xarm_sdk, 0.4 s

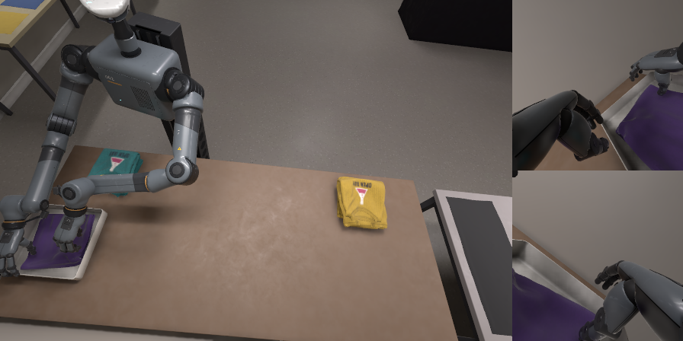R 784 -181 61, 44 18 -88, 84 27 47, 77, tips 17 0 124, 28 93 125, 6 94 125, -17 94 121. L 652 -11 139, 17 -6 -98, -98 -9 -16, 26, tips 17 -26 124, 25 -68 125, 6 -68 124, -14 -68 121. Base. Camera 659 630 1085, -49 -10 -87, -32 94 7
right.set_servo_cartesian([784.4, -180.6, 60.7, 151.7, -1.7, 108.6])
right.set_gripper_position(685)
right.move_thumb(16.8, -0.5, 123.5)
right.move_index(27.8, 93.3, 124.8)
right.move_middle(5.6, 93.6, 124.6)
right.move_ring(-16.8, 93.5, 121.0)
left.set_servo_cartesian([652.0, -10.6, 138.6, -170.7, -4.4, -85.6])
left.set_gripper_position(227)
left.move_thumb(16.7, -25.6, 123.5)
left.move_index(25.4, -67.7, 124.6)
left.move_middle(5.6, -67.8, 124.2)
left.move_ring(-14.5, -67.9, 120.7)
base.move(0.0, 0.0, 0.0)

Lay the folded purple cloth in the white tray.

right.set_servo_cartesian([782.3, -181.2, 88.0, 153.5, -1.5, 108.5])
right.set_gripper_position(684)
right.move_thumb(16.7, -0.8, 123.5)
right.move_index(28.3, 93.5, 124.8)
right.move_middle(5.6, 93.8, 124.6)
right.move_ring(-17.2, 93.7, 120.9)
left.set_servo_cartesian([639.5, -3.3, 151.8, -170.9, -3.9, -85.7])
left.set_gripper_position(295)
left.move_thumb(16.7, -21.4, 123.5)
left.move_index(25.4, -72.1, 124.6)
left.move_middle(5.6, -72.2, 124.2)
left.move_ring(-14.5, -72.4, 120.8)
